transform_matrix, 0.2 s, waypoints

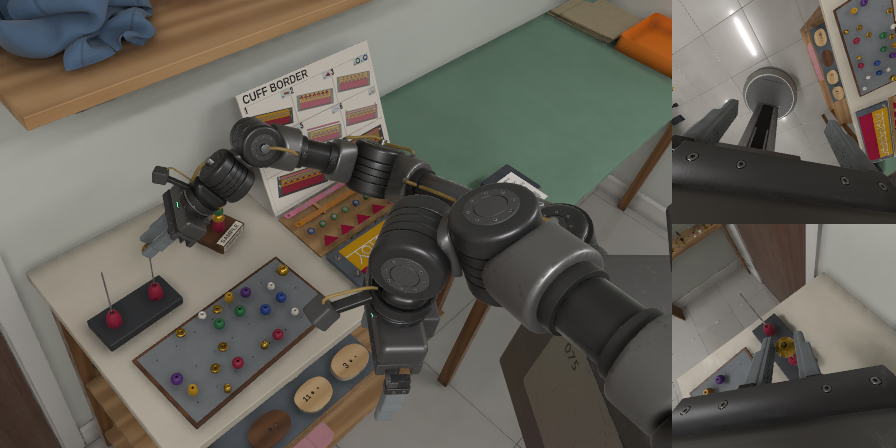R 712 -461 181, 69 16 -71, 22 -98 -1, 26. L 382 -56 446, 0 0 -100, 0 -100 0, 110. Base. Camera 536 291 1060, -15 -67 -73, -99 9 12
right matrix: 0.689 0.221 0.690 0.712 0.152 -0.975 0.161 -0.461 0.709 -0.006 -0.705 0.181; gripper: 0.026
left matrix: 1.000 0.001 0.000 0.382 0.001 -1.000 0.001 -0.056 0.000 -0.001 -1.000 0.446; gripper: 0.110
base: 0.000 0.000 0.000

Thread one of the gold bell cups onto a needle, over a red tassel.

right matrix: 0.690 0.219 0.690 0.712 0.152 -0.976 0.158 -0.462 0.708 -0.004 -0.706 0.148; gripper: 0.020
left matrix: 1.000 0.001 0.000 0.383 0.001 -1.000 0.001 -0.056 0.000 -0.001 -1.000 0.446
